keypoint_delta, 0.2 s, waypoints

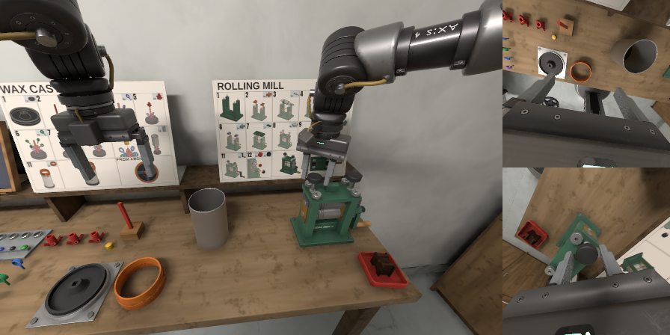R 171 280 413, 0 100 0, -85 0 52, 48. L -268 205 322, 0 100 0, 100 0 10, 110. Base. Camera 497, 0 52 85, 100 0 0

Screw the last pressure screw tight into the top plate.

R500499500514501538485501462 L500500500 B500500500
